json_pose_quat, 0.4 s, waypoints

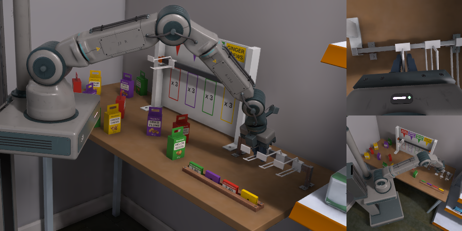R 739 105 47, 26 26 -93, 72 -69 0, 17. Base. Camera 458 -1290 707, -2 93 -36, 100 5 8
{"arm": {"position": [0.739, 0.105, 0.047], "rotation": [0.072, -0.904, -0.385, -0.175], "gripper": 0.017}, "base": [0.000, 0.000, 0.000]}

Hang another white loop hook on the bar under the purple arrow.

{"arm": {"position": [0.738, 0.105, 0.062], "rotation": [0.072, -0.904, -0.383, -0.175], "gripper": 0.000}}
